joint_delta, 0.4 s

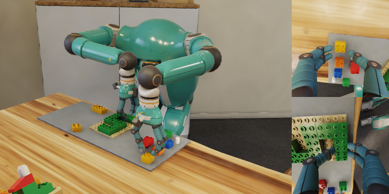R joints 121 27 -81 88 93 -84 -83, 462 86 35, -2 1 -100, -98 18 2, 25, tips 0 -19 144, 12 22 145, -12 22 145. L joints 115 57 -80 54 -84 88 -74, 672 286 57, -1 1 -100, -12 -99 -1, 40, tips 0 29 146, 12 -28 146, -12 -28 146. Torso joints 329. Base. Camera 1432 666 552, -83 -43 -36, -47 88 3

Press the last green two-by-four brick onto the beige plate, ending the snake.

R516506490507513508504488t500498500i500501500m500501500 L484490499490494480491494t500495500i500503500m500504500 T497 B500500500
